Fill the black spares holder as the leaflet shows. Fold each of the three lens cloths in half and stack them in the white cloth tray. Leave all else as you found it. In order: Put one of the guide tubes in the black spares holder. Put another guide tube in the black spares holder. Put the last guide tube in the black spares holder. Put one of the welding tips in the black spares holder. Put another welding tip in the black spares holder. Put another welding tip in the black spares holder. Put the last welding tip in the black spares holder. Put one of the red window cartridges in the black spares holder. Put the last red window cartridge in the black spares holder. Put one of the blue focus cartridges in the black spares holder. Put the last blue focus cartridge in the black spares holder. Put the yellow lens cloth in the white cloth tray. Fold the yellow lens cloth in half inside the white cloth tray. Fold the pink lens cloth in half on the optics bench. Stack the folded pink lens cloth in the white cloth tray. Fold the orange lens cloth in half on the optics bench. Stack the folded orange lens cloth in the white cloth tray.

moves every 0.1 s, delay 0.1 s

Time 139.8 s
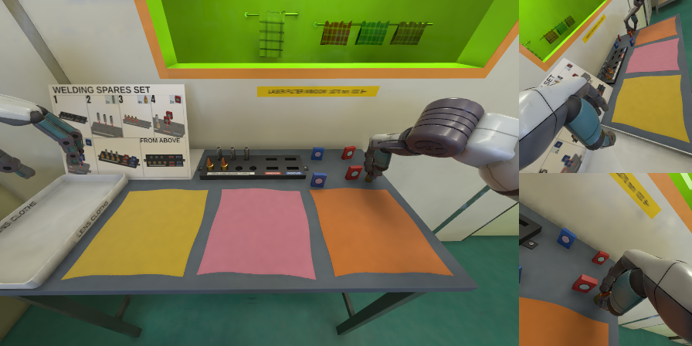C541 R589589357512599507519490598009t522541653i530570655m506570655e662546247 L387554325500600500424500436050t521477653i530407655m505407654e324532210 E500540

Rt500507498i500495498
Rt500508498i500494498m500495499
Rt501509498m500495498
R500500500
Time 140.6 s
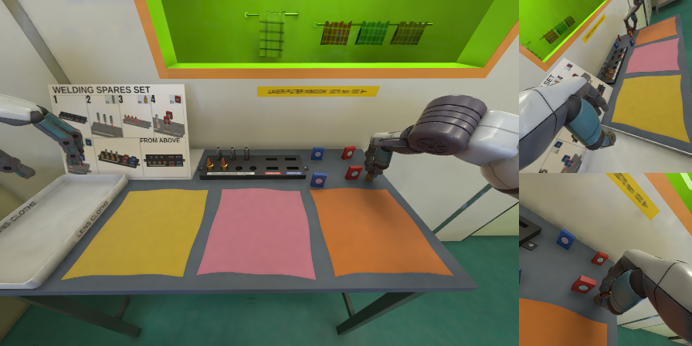C541 R589587357512599507519490598006t522542653i530569654m505569655e662545247 L387554325500600499424500436050t521477653i530407655m505407654e324532210 E500540

R499471500t500509497i499495498m501494497
R495467500t500510497i499494498
R482469501t500512497i499493498m501493497
R468476503499499500500e487496532
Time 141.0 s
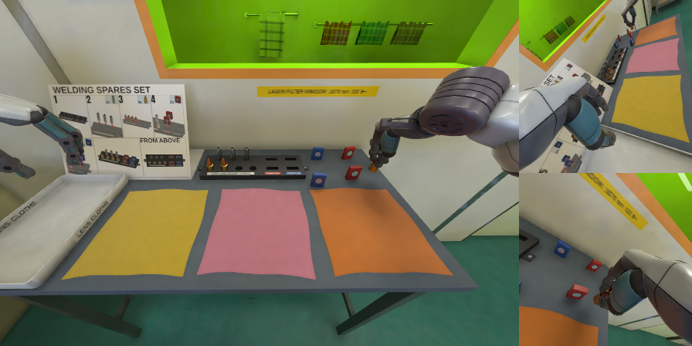C541 R587576357512599508519490598006t521542653i530568654m506569655e661544249 L387554325500600500424500436050t521477653i530407655m505407654e324532211 E500540

R455487505499497500500e482499540
R448495505500496500500t501512496e480501541
R445500505500496500500e475503544
R446500504500496500500e472503544
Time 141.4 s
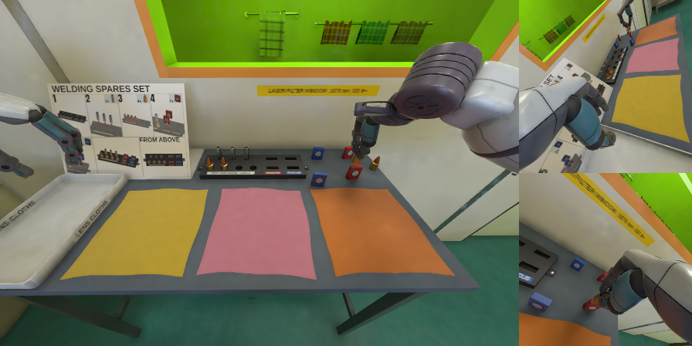C541 R570571358512599508515491598006t521542653i530568655m506569655e655542263 L387553324500600499424500436050t521477653i530407655m505407654e324532210 E500540

R446500505500496500500e471503543
R446500505500496500500e469502542
R446500505500496500500e467502541
R446500505500496500500e464502540
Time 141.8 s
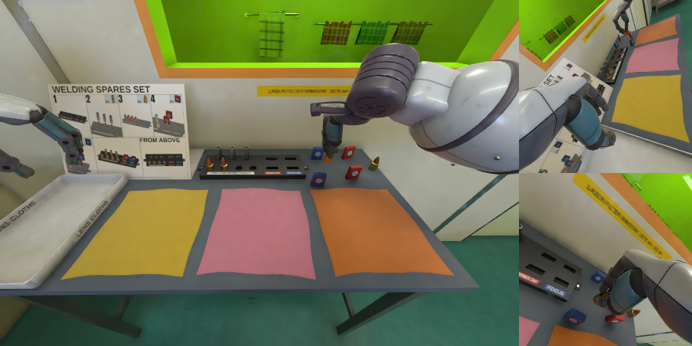C541 R548571361511599508509491599006t521542653i530568655m506569655e644544280 L387553324500600499424500436050t521477653i530407655m505407654e324532211 E500540

R446500505500496500500e463501538
R446500505500496500500e462500536
R446499504500495500500e461500534
R446500504501496500500e460500532
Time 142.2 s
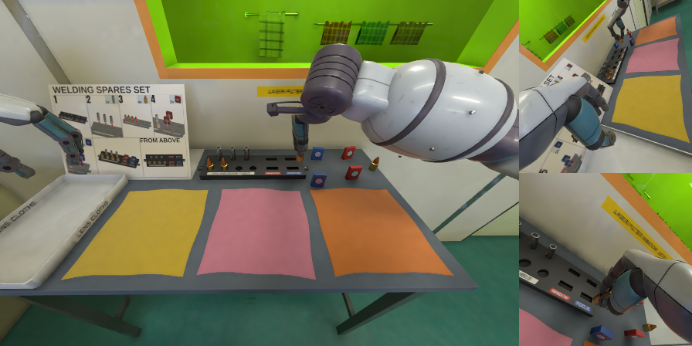C541 R526571363511599509504491600006t521542653i530568655m506569655e629544296 L387554325500600499424500436050t521477653i530407655m505407654e324532211 E500540

R446500504501496500500e457500531
R446499505500496501500e457499528
R446499505500496501500e456499526
R446499505500496501500e456498524
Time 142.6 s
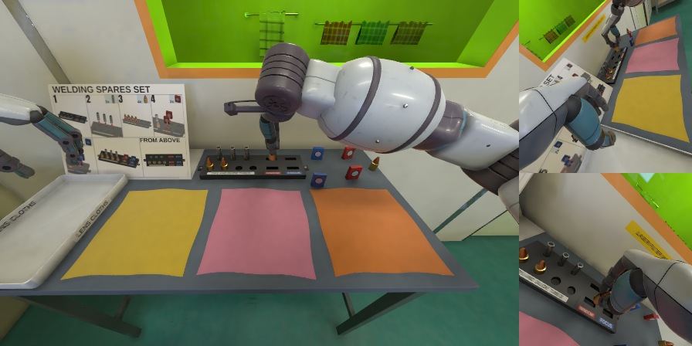C541 R504571365510599509498491600006t521542653i530568655m506569655e612544309 L387554325500600499424500436050t521477653i530407655m505407654e324533211 E500540

R448501504501497500500e455499522
R451503504501498500500m501492496e457500519
R460509503e466504513
R471518502e476509508
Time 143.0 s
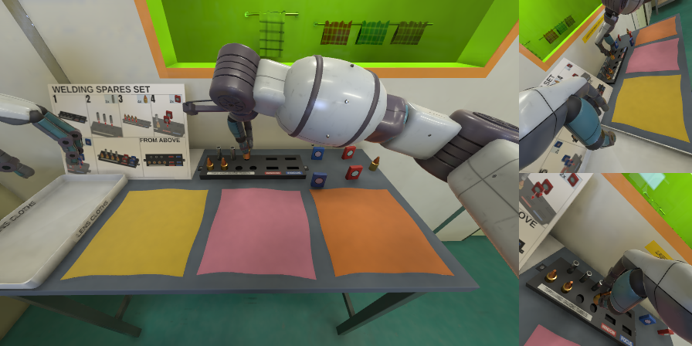C541 R484572367510599510495491599006t521542653i530568654m506569655e594543318 L387553325500600499424500436050t521477653i530407655m505407654e324532211 E500540

R485523502
R495523501
R500517500
R500512500
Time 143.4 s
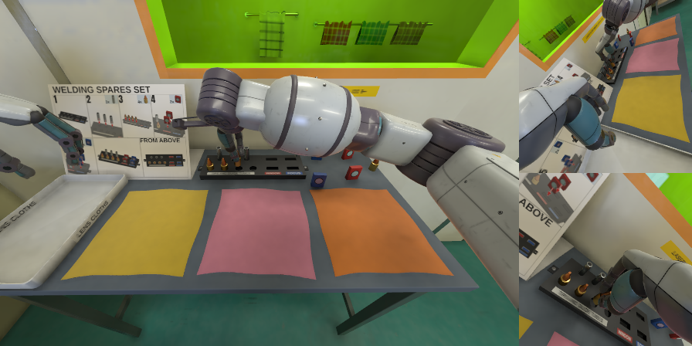C541 R478580368510599510495490599006t521542653i530568654m506569655e587548320 L387554325500600499424500436050t521477653i530407655m505407654e324532210 E500540

hold
R500502500
hold
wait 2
R500501500500500499500
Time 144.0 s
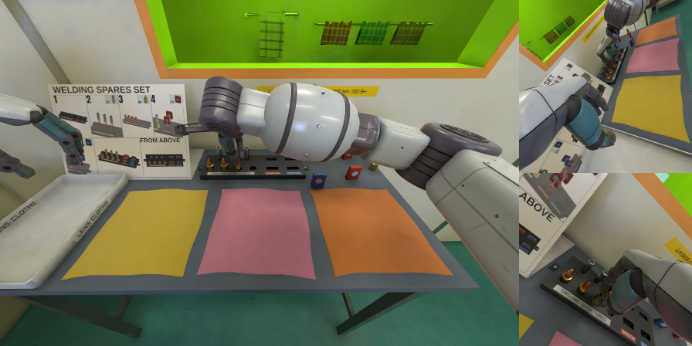C541 R478583368510599510495490599006t521542653i530568654m506569655e588550320 L387554325500600500424500436050t521477653i530407655m505407654e324532210 E500540

R500502501500500498500
R500502501500500497500
R500501501
R500501500
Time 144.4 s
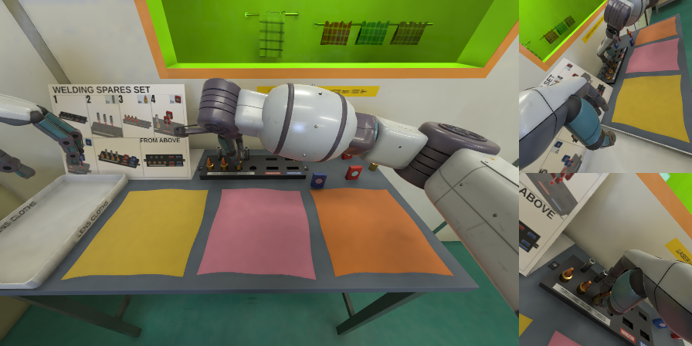C541 R478583368513599510494490599006t521542653i530568654m506569655e587550320 L387554325500600500424500436050t521477653i530407655m505407654e324532210 E500540

R501503500
R500504500
R500505500
R500505500
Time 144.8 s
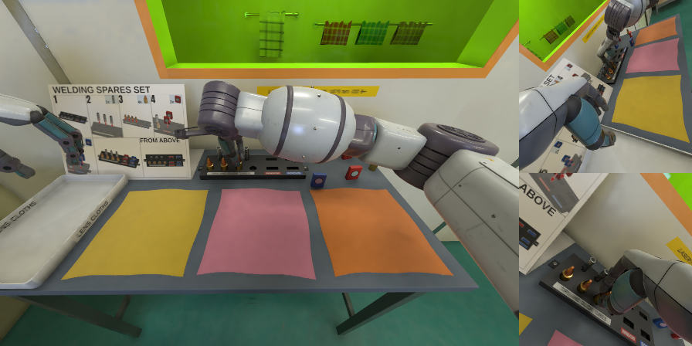C541 R478585368513599510494490599006t521542653i530568654m506569655e587550320 L387554325500600500424500436050t521477653i530407655m505407654e324532210 E500540

R500505500
R500505500e501499500
R500505500t500512497i500494498m501491495
R500505500
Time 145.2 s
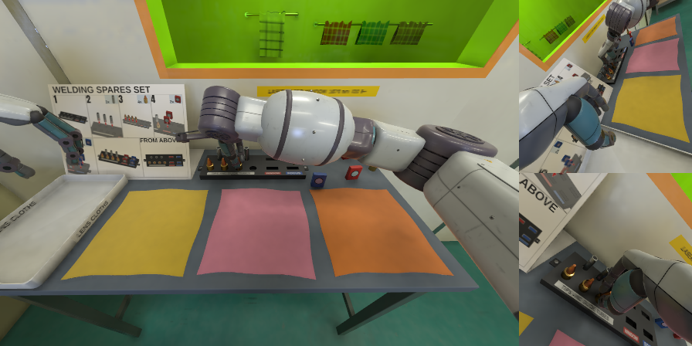C541 R478587368513599510494490599006t521542653i530568654m506569655e587551320 L387554325500600500424500436050t521477653i530407655m505407654e324532210 E500540

R500504500
R500500500
hold
hold
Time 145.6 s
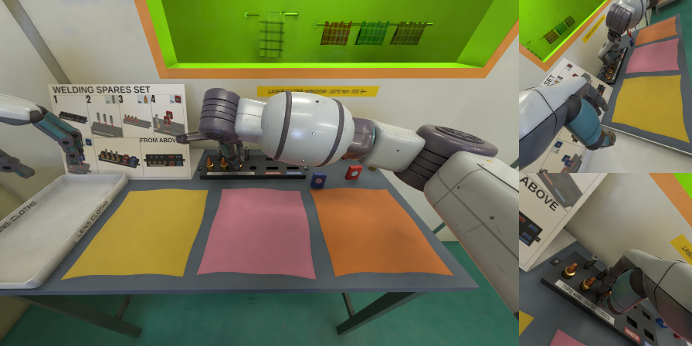C541 R478587368513599510494490599006t521542653i530568654m506569655e587551320 L387553325500600500424500436050t521477653i530407655m505407654e324532211 E500540

hold
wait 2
Rt500510497i499496498m500492496
Rt500504499i500498499m500497498
Rt500499500i500501500m500501500
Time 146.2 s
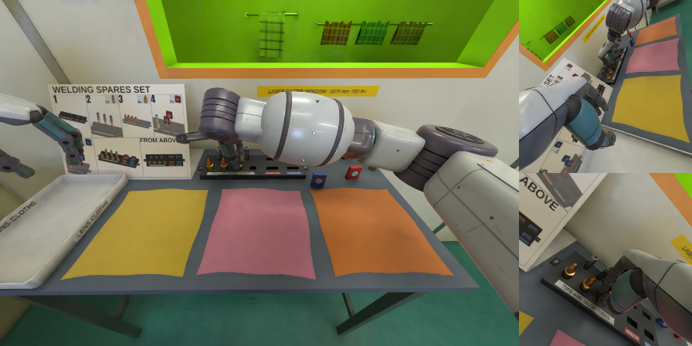C541 R478587368513599510494490599006t521542653i530568654m506569655e587551320 L387553325500600500424500436050t521477653i530407655m505407654e324532210 E500540

hold
Rt500499500i500501500m500501500
Rt500499500i500501500m500501500
Rt500498500i500502500m500502500
Rt500494500i500508500m501508500
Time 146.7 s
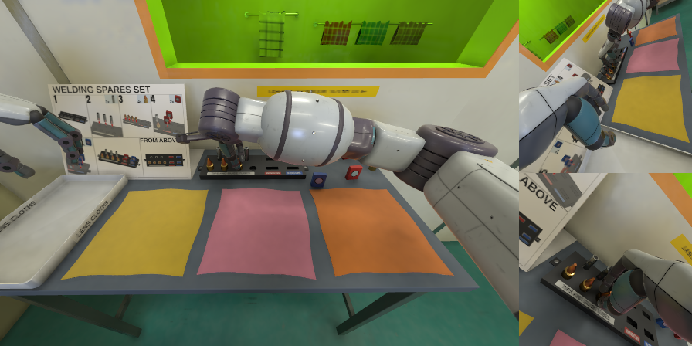C541 R478587368513599510494490599010t521540653i530570654m506571655e587551320 L387554325500600500424500436050t521477653i530407655m505407654e324532210 E500540

Rt500493500i500510500m500509499
Rt500496500i500507500m500506499
Rt500501500
Rt500503500m500499500
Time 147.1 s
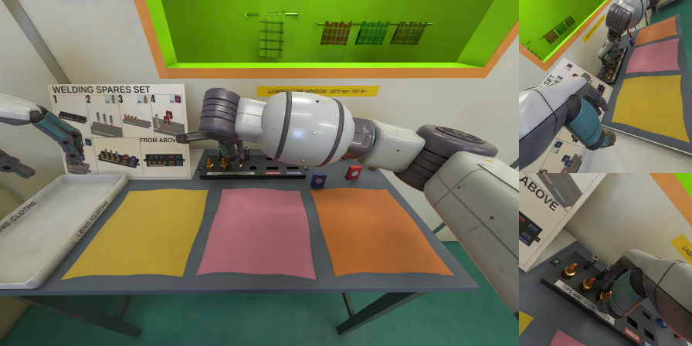C541 R478587368513599510494490599024t521535653i530579654m506580654e587551320 L387553325500600500424500436050t521477653i530407655m505407654e324532210 E500540

Rt500503500
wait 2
R500496500t500497500i500503500m500503500
R500491500t500495500i500505500m500505500
R500484500
R500479499
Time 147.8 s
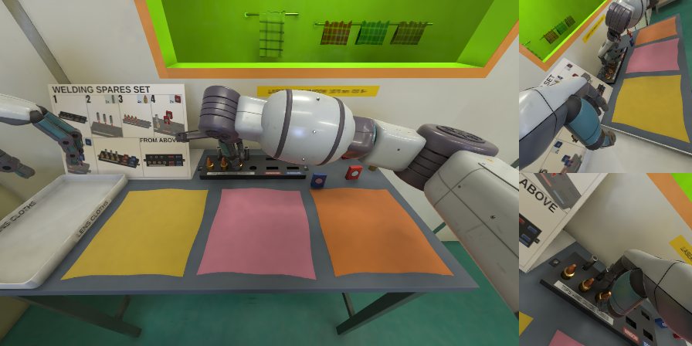C541 R478586368513599510494490599026t521534653i530582654m506581654e587550320 L387554325500600500424500436050t521477653i530407655m505407654e324532210 E500540

R502471500
R506467500e502480501
R520470501e516481496
R536479501e532488489
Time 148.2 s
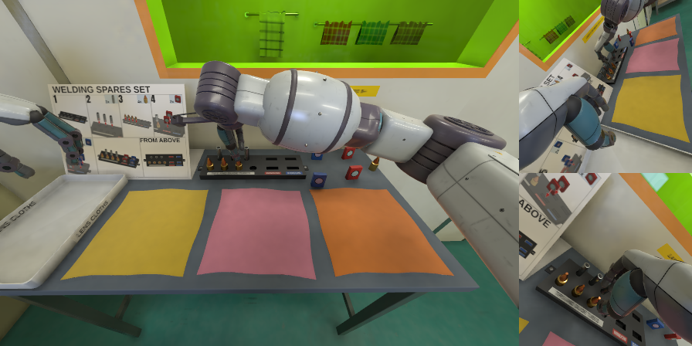C541 R479575368513599511494490599031t521532653i530584654m506583654e587545321 L387553325500600500424500436050t521477653i530407655m505407654e324532210 E500540

R551489502500501500500e545497482
R556497502e549501478
R557500502500502500500e548503476
R556500502500502500500e546503474
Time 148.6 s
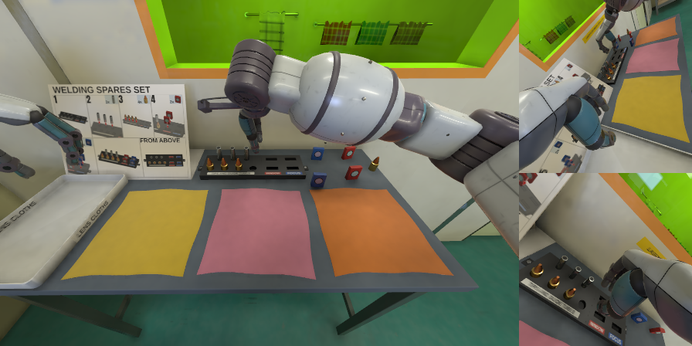C541 R500570369513599511495490599031t521532653i530584654m506583654e607543312 L387554325501600500424500436050t521477653i530407655m505407654e323533210 E500540

R556500502500503500500e545502472
R557500502e545501469
R557500502499502500500e544501467
R557500502499502501500e542501465
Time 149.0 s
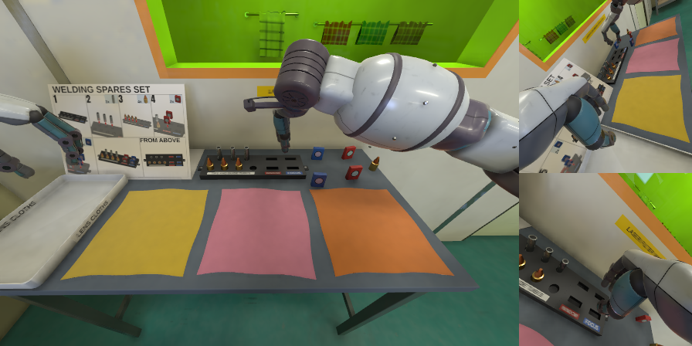C541 R520570369513599511498489599031t521532653i530584654m506583654e621543303 L387553325501600500424500436050t521477653i530407655m505407654e324532210 E500540

R557500502500502501500e539500464
R557500502500503500500e536500464
R557499502e534499463
R556500503500502500500e532499462
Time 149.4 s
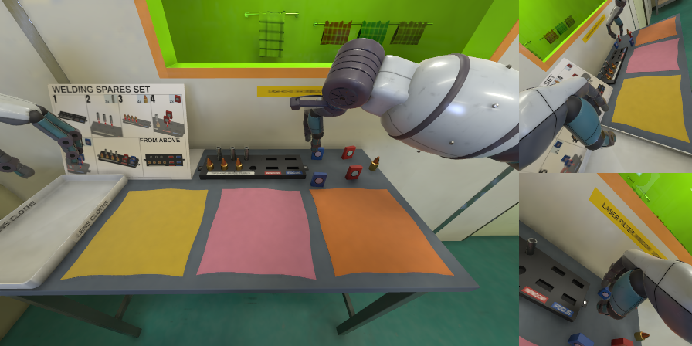C541 R542570370512599510501490599031t521532653i530584654m506583654e637544288 L387553325501600500424500436050t521477653i530407655m505407654e324532210 E500540

R557501502500502501500e531499460
R557500502500502501500e527498461
R557500502500502500500e526498461
R557499502500502500500e522497463
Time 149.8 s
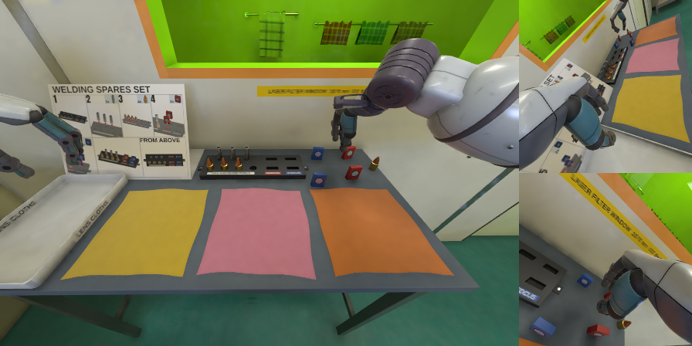C541 R565570370512599509504490599031t521532653i530584654m506583654e650543272 L387554325501600500424500436050t521477653i530407655m505407654e324532210 E500540

R556500502500503500500e521497463
R556501502
R551510502500502500500
R542520501
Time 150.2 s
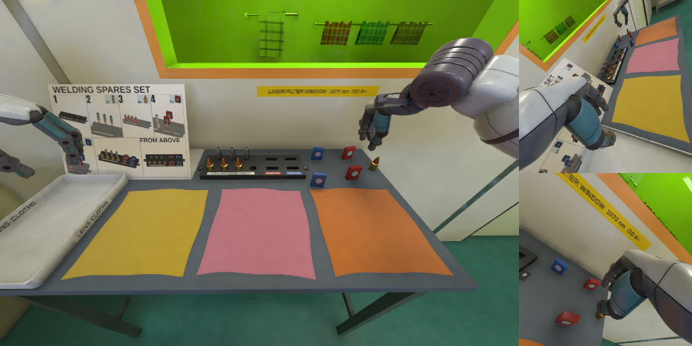C541 R588570371512599509507490599031t521532653i530584654m506583654e658542258 L387554325501600500424500436050t521477653i530407655m505407654e324532210 E500540

R526529502
R511534501500500500500
R501532500
R499527500
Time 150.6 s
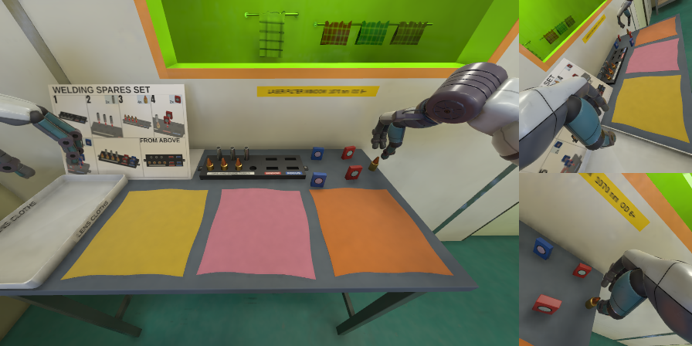C541 R600580372512599508508491599031t521532653i530584654m506584654e661544250 L387554325500600500424500436050t521477653i530407655m505407654e324532210 E500540

R499519500e502501496
R500513500
R500506500
hold
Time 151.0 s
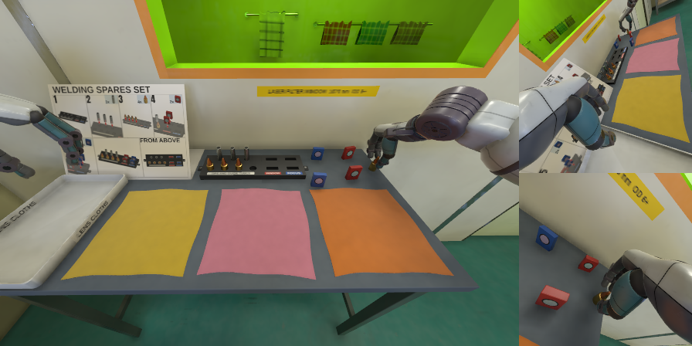C541 R600589372512599509508490599031t521532653i530584654m506583654e662546249 L387554325500600500424500436050t521477653i530407655m505407654e324532210 E500540

hold
hold
Rt500506500i500497500m500497500
Rt500507500i500496500m500495500
Rt500507500i500496500
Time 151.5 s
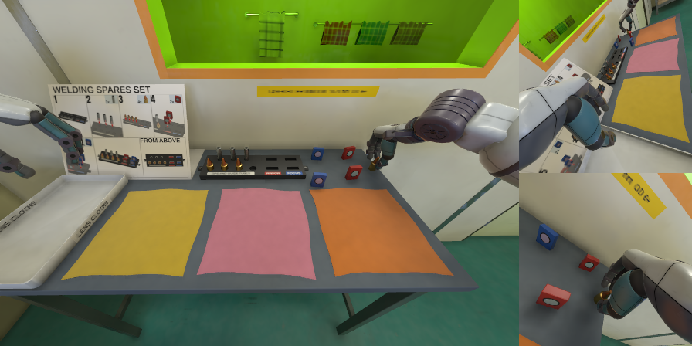C541 R600589372512599509508490599027t521535654i530583654m506582654e662546249 L387554325500600500424500436050t521477653i530407655m505407654e324532210 E500540

Rt500506500i500495500m500495500
Rt500505500i500495500m500495500
Rt500505500i500495500m500495500
Rt500500499i500495500m500495500
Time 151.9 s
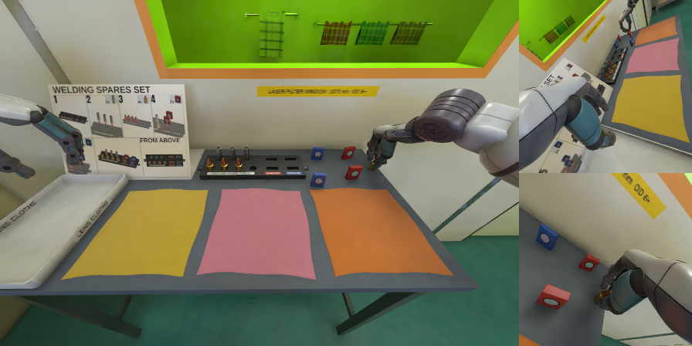C541 R600589372512599509508490599014t521542654i530577655m506576655e662546249 L387554325500600500424500436050t521477653i530407655m505407654e324532210 E500540

Ri500495500m500495500
Ri500495500m499500500
Rt500499500i500495500
Ri500499500m500499500
